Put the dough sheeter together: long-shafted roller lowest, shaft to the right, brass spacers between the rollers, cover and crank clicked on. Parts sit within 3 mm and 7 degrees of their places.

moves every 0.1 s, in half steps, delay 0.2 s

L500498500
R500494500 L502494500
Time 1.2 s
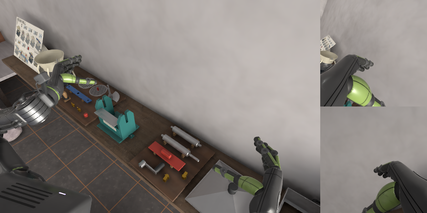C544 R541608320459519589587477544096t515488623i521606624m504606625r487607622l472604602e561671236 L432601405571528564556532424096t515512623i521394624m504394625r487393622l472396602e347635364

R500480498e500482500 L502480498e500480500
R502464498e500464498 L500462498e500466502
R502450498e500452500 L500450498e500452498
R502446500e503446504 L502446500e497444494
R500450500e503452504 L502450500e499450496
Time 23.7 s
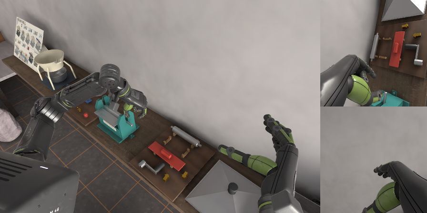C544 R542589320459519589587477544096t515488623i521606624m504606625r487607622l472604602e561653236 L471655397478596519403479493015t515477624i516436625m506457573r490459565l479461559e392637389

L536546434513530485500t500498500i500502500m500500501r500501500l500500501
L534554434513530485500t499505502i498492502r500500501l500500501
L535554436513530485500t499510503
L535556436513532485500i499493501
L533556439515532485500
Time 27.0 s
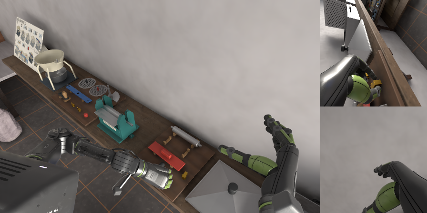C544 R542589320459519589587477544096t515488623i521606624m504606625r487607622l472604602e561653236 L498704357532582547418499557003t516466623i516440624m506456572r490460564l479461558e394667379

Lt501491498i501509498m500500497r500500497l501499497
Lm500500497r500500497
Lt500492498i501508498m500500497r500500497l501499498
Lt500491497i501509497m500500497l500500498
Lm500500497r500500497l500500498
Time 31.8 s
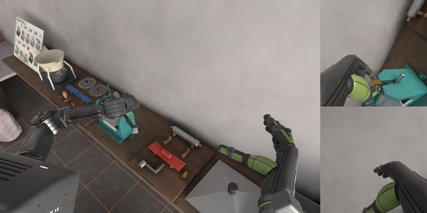C544 R542589320459519589587477544096t515488623i521606624m504606625r487607622l472604602e561653236 L456666419457580541433502426000t515464623i516442624m507455563r490457555l478458551e388648386

L500498498
L500500500500502500500
L500504500
L498506498
L498508498
L500508498
L500510498
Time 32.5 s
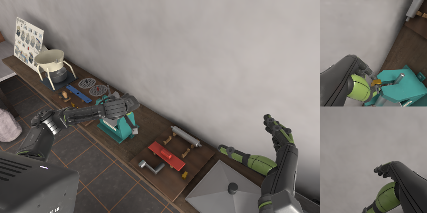C544 R542589320459519589587477544096t515488623i521606624m504606625r487607622l472604602e561653236 L456668419457580541432502426000t515464623i516442624m507455563r490457555l478458551e387649386

L500510498
L498508498
L498510498
L498498500t503491497i501510497
L498496500
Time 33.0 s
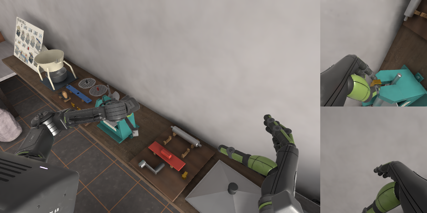C544 R542589320459519589587477544096t515488623i521606624m504606625r487607622l472604602e561653236 L456670419457580542432502426000t514463623i516441624m507455563r490457555l478458551e387650386

hold
hold
hold
hold
L498484498
L498474498
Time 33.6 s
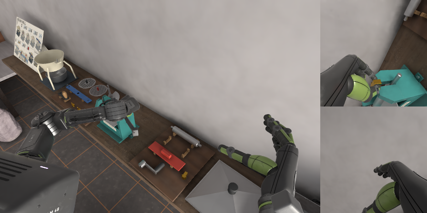C544 R542589320459519589587477544096t515488623i521606624m504606625r487607622l472604602e561653236 L456670419457580541432502426000t515464623i516441625m507455563r490457555l478458551e387650386

L498476498
hold
L500496498
hold
hold
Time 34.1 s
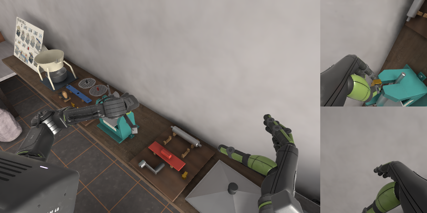C544 R542589320459519589587477544096t515488623i521606624m504606625r487607622l472604602e561653236 L456666419457580541432502426000t516464623i516442625m507455563r490457555l478458551e387649386

L500498498500506500500
L499498496502510500500
L497498496502508500500
hold
hold
hold
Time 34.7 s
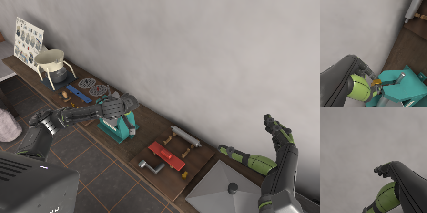C544 R542589320459519589587477544096t515488623i521606624m504606625r487607622l472604602e561653236 L456666419459580544429502430000t516464623i516442625m507455563r490457555l478458551e385648386

hold
L498500498
L498504498
L498506498
L500508498
L500508498
L500508498
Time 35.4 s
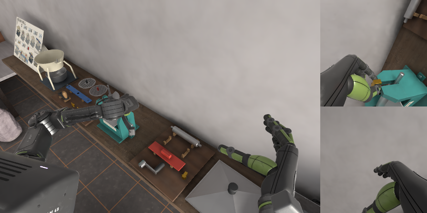C544 R542589320459519589587477544096t515488623i521606624m504606625r487607622l472604602e561653236 L456668419459580544429502430000t516464623i516442625m507455563r490457555l478458551e385649385

L500508498
L500508498
L498512498
L498498500
Lt503492498i502511496
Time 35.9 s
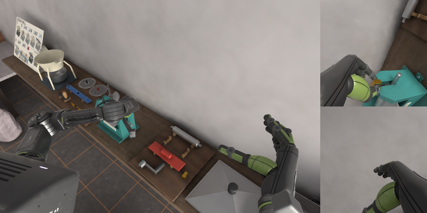C544 R542589320459519589587477544096t515488623i521606624m504606625r487607622l472604602e561653236 L456670419459580545429503430000t515463623i516441625m507455563r490457555l478458551e385650385

hold
hold
hold
hold
L498486498
L498476498
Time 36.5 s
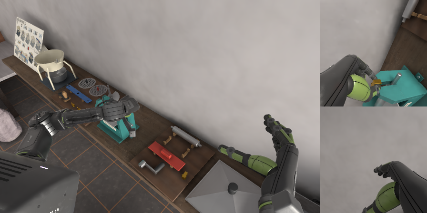C544 R542589320459519589587477544096t515488623i521606624m504606625r487607622l472604602e561653236 L456669419459580544429502430000t516464623i516441625m507455563r490457555l478458551e385649385

L498478498
hold
hold
hold
L500498500500498500500
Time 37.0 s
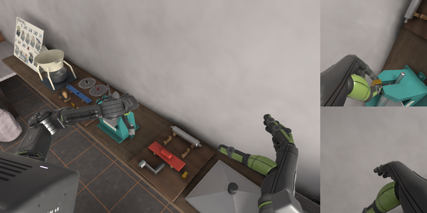C544 R542589320459519589587477544096t515488623i521606624m504606625r487607622l472604602e561653236 L456666419459580544429502430001t516464624i516442624m507455563r490457555l478458551e385648386

L502498500496498503500
L502502500496498503500
L500506498
L498508498
L498508498
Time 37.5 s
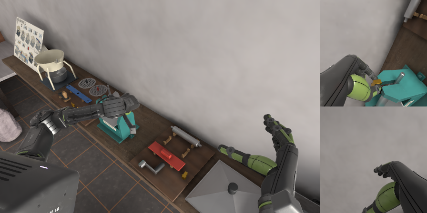C544 R542589320459519589587477544096t515488623i521606624m504606625r487607622l472604602e561653236 L456667419458580542430500429001t516464624i516442624m507455563r490457555l478458551e386649386

L500508498
L500508498
L500510498
L498512498
L498496500
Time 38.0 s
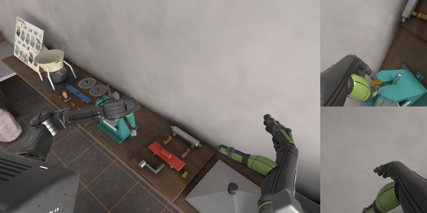C544 R542589320459519589587477544096t515488623i521606624m504606625r487607622l472604602e561653236 L456670419458580542430501429001t515464623i516442624m507455563r490457555l478458551e386650385

hold
hold
hold
hold
hold
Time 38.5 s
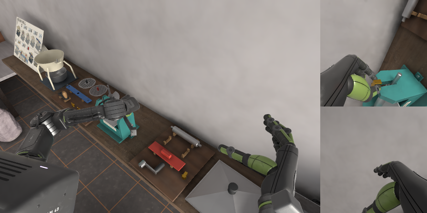C544 R542589320459519589587477544096t515488623i521606624m504606625r487607622l472604602e561653236 L456669419458580542430500429001t516464624i516442624m507455563r490457555l478458551e386650386

L498486498
L498476498
L498478498
hold
L500496498
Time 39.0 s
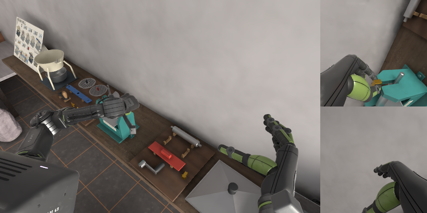C544 R542589320459519589587477544096t515488623i521606624m504606625r487607622l472604602e561653236 L456666420458580542430500429001t516464624i516442624m507455563r490457555l478458551e386649386

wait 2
L500500498500498500500
L500502498
L500506498
L500508498
L498508498
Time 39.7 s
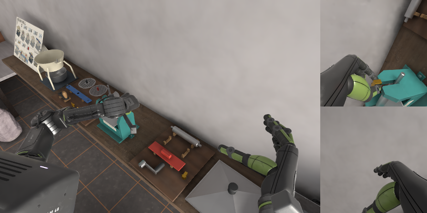C544 R542589320459519589587477544096t515488623i521606624m504606625r487607622l472604602e561653236 L456667419457580542430500428001t516464624i516442624m507455563r490457555l478458551e387649386

L498508498
L500508498t500490497
L500508498
L500510498
L498512498
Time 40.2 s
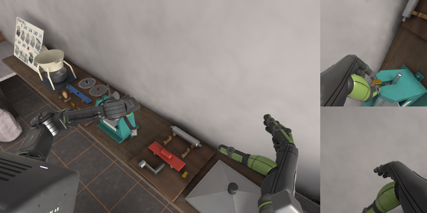C544 R542589320459519589587477544096t515488623i521606624m504606625r487607622l472604602e561653236 L456669419457580542430500428001t515464624i516442624m507455563r490457555l478458551e386650386

L498498500
Lt504491497i502511496
hold
hold
hold
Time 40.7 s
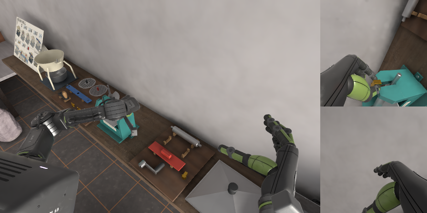C544 R542589320459519589587477544096t515488623i521606624m504606625r487607622l472604602e561653236 L456670419457580542430500428000t515464623i516442624m507455563r490457555l478458551e387650386

hold
L498486498
L498474498
L498476498500500500500
hold
hold
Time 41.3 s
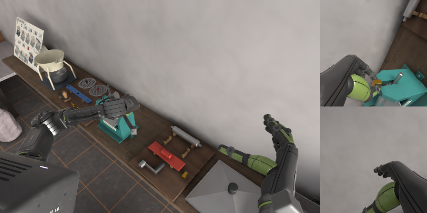C544 R542589320459519589587477544096t515488623i521606624m504606625r487607622l472604602e561653236 L456667419457580542430500428001t516464623i516442624m507455563r490457555l478458551e387649386

hold
L486482503
L471470506
L449466512502500498500
L436476514
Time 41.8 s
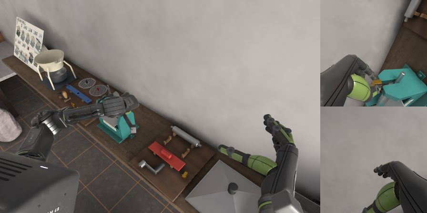C544 R542589320459519589587477544096t515488623i521606624m504606625r487607622l472604602e561653236 L454664420457580542430500428001t516464623i516442624m507455563r490457555l478458551e385647386

L424504517502500498500
L424532519502500498500
L436548516502500498500
L455554509
L476554503500500498500
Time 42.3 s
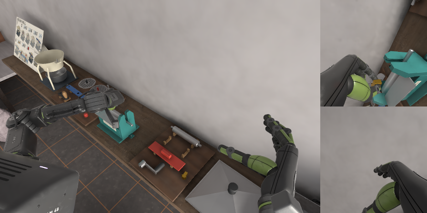C544 R541589320459519589587477544096t515488623i521606624m504606625r487607622l472604602e561653236 L436665425459580543430502428001t516464623i516442624m507455563r490457555l478458551e363640378

L490548500
L498532498
L500516498
L500508498
L500504498
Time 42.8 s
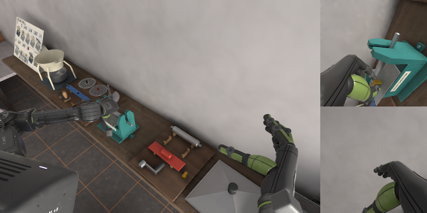C544 R542589320459519589587477544096t515488623i521606624m504606625r487607622l472604602e561653236 L432678426459581543430503428001t516464623i516442624m507455563r490457555l478458551e359639375

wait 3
Lt501495499i501505499
Lt501500500i500500501
Lt500502500i500498500
Lt500504500i500496500
Lt500504500i500497499
hold
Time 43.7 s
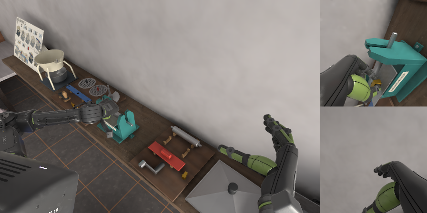C544 R542589320459519589587477544096t515488623i521606624m504606625r487607622l472604602e561653236 L432679426459581543430503428003t516466624i516440625m507455563r490457555l478458551e359639375

Lt500503500i499498500m500501505r500502504l500501504
Lt500503501i499497501m500502507l500501503
Lt500503501i499497501m500502508r500502507l501502506
Lm500502504l500501503
L502496498498496500500t500496499i500502499m500499505r500501506l501501505
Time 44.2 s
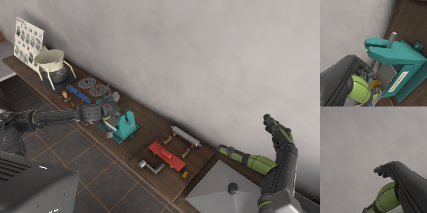C544 R542589320459519589587477544096t515488623i521606624m504606625r487607622l472604602e561653236 L432679426459581543430503428010t515471624i516435625m507457568r490459559l478459554e359639375

L504494499494490501500t500491498i500507498m500499502r500500502l501500502
L506494499494490501500t500494500i500504500m500498503r500501503l501500503
Lt500498501
Lt500499501i500501501
Lt500497500i500503500
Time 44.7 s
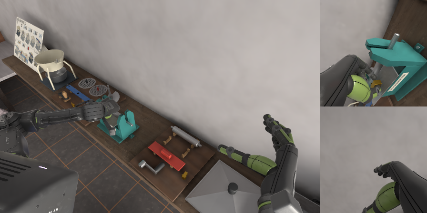C544 R542589320459519589587477544096t515488623i521606624m504606625r487607622l472604602e561653236 L432678426457582538434500425003t515466624i516439625m507457573r490460565l479461559e362642377

Lt500495500i501504500
Lt500495500i500502500
Lt500496499i500504499
Lt501492497i501508497m500500497r500499498l500500498
Lt501488495i502513495r500500497
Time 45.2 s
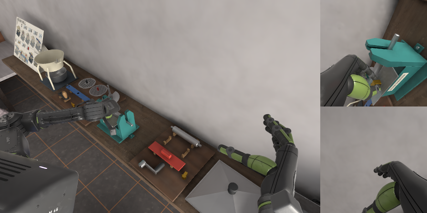C544 R541589320459519589587477544096t515488623i521606624m504606625r487607622l472604602e561653236 L432678426457582538434500425001t515464625i516440626m507456574r490460566l479461560e362642377

Lm500500497l501500497
Lt501487496i502512496m500500497r500500497
Lm500500497r500500497l501499498
Lm500500497l500500498
Lm500500497r500500497l500500498
hold
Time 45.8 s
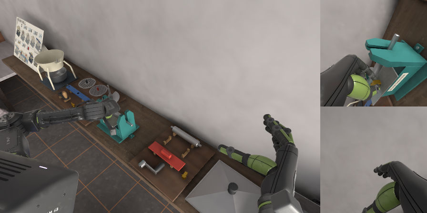C544 R542589320459519589587477544096t515488623i521606624m504606625r487607622l472604602e561653236 L432678426457582538434500425000t515463624i516441625m507456568r490460561l479460555e362642377

L500490498m500500497r500499497l500499498
L500476498
L500462498m500500497r500499498l500499498
L503450495
L515444491502500502500
L532442488503500504500t502487496m500499499r500499499l500499498
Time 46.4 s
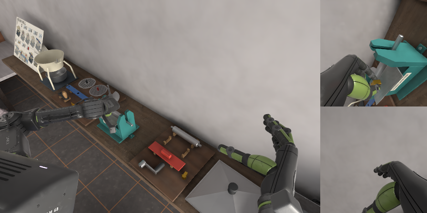C544 R542589320459519589587477544096t515488623i521606624m504606625r487607622l472604602e561653236 L432673426457582538434500425000t515463624i516441625m507456564r490459558l478459553e363641377

L552446484503500504500e570516534
L572454480503498504500
L579468477505498505500r499499499
L575486476
L557504481503500504500
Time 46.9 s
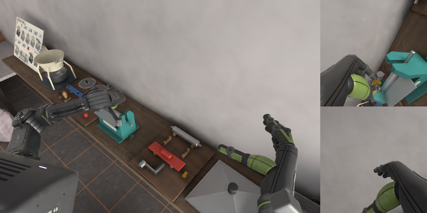C544 R541589320459519589587477544096t515488623i521606624m504606625r487607622l472604602e561653236 L445660422455580539435500424000t515463624i516441625m507455563r490458557l478458551e382645386

L534524487
L515528493502500500500
hold
L500502498
hold
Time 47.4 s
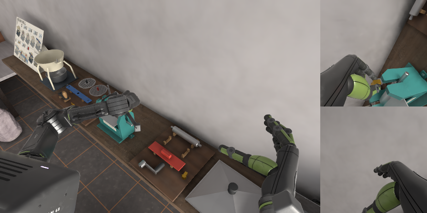C544 R542589320459519589587477544096t515488623i521606624m504606625r487607622l472604602e561653236 L457664419453578541435500424000t515463624i516441625m507455563r489458556l478458550e392649387

hold
L498508498496506499500
L495514497493508495500
L493510497
L498502498500502498500
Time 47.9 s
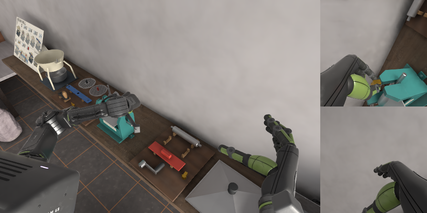C544 R542589320459519589587477544096t515488623i521606624m504606625r487607622l472604602e561653236 L456666419455580540432499426000t515463624i516441625m507455563r489458556l478458550e390650386

L500498498
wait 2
L498498498
L498500498500502500500
L498504498
L500506498
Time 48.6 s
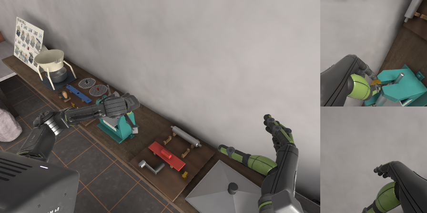C544 R542589320459519589587477544096t515488623i521606624m504606625r487607622l472604602e561653236 L456666419456580540432499427000t515463624i516441625m507455563r489458556l478458550e388650386

L500508498
L500508498
L500508498
L500508498
L500510498
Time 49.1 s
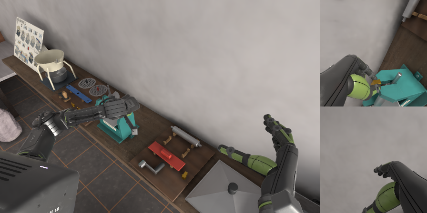C544 R542589320459519589587477544096t515488623i521606624m504606625r487607622l472604602e561653236 L456669419457580540431499428000t515463624i516441625m507455563r489458556l478458550e388651386

L498510498
L500498498
L498496500
hold
hold
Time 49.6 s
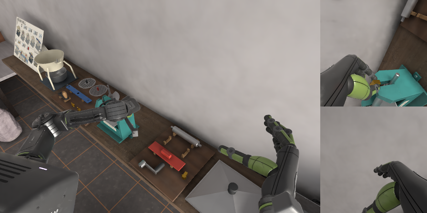C544 R542589320459519589587477544096t515488623i521606624m504606625r487607622l472604602e561653236 L456670419456580541431499427000t515463624i516441625m507455563r489458556l478458550e388651385

hold
hold
L498484498
L498472498
L500474498500500498500
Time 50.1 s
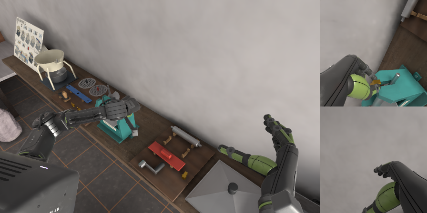C544 R542589320459519589587477544096t515488623i521606624m504606625r487607622l472604602e561653236 L456669419456580540431499428000t515463624i516441625m507455563r489458556l478458550e388651386

hold
hold
hold
L498498498502500500500
L498500498504500497500
L498504498
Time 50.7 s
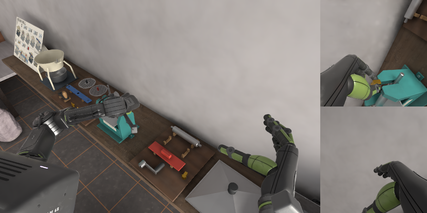C544 R542589320459519589587477544096t515488623i521606624m504606625r487607622l472604602e561653236 L456666419457581540431500428000t515463624i516441625m507455563r489458556l478458550e388650386

L498506498
L500508498
L500510498
L500510498
L498508498
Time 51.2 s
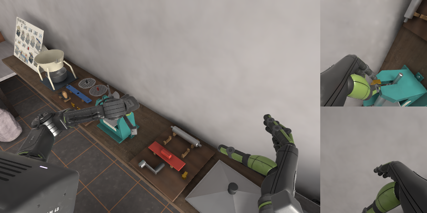C544 R542589320459519589587477544096t515488623i521606624m504606625r487607622l472604602e561653236 L456669419458581541431501428000t515463624i516441625m507455563r489458556l478458550e387651385

L498508498
L497510496
L498498498
L498496500t505489496r500499500
hold
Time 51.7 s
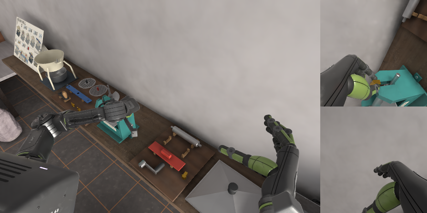C544 R542589320459519589587477544096t515488623i521606624m504606625r487607622l472604602e561653236 L456670418458581542431501427000t514462624i516440625m507455563r489458556l478458550e387651385

hold
hold
hold
L498484498
L498472498
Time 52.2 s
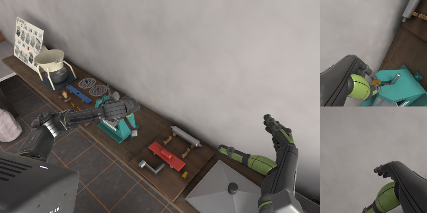C544 R542589320459519589587477544096t515488623i521606624m504606625r487607622l472604602e561653236 L456670419458581541431501428000t516462624i516441625m507455563r490457556l478458550e387651385

L500476498
Lt500488496
L500496498
hold
L498496498500502500500
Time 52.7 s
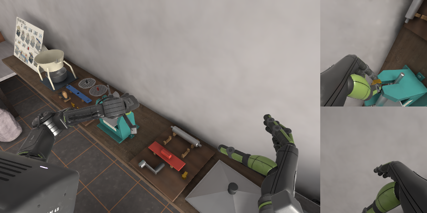C544 R542589320459519589587477544096t515488623i521606624m504606625r487607622l472604602e561653236 L456666419458581541431501428000t516463624i516441625m507455563r490457556l478458550e388650386

L498498498497510505500
L498498498496518509500
L498498498497514507500
hold
hold
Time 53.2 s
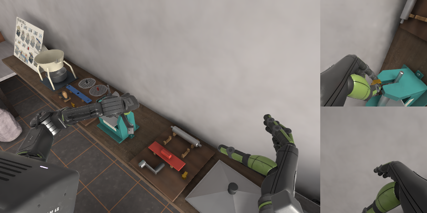C544 R542589320459519589587477544096t515488623i521606624m504606625r487607622l472604602e561653236 L456666419458580543425497434000t516463624i516441625m507455563r490457556l478458550e386649386

hold
L500500498502498498500
L500502498501496496500
L500504498502496498500
L498506498
L498508498
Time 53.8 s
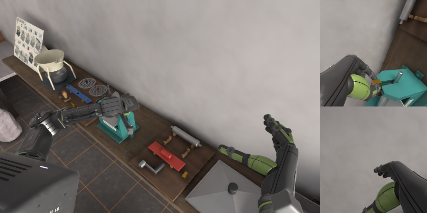C544 R542589320459519589587477544096t515488623i521606624m504606625r487607622l472604602e561653236 L456667419459580543426498433000t516463624i516441625m507455563r490457556l478458550e386650385

L498508498
L500508498
L500508498
L500508498
L498512500
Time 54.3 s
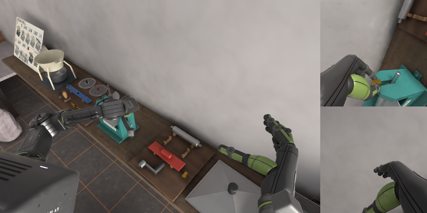C544 R542589320459519589587477544096t515488623i521606624m504606625r487607622l472604602e561653236 L456670419459580543426498433000t516463624i516441625m507455563r490457556l478458550e385651385

L498498500
hold
hold
hold
hold
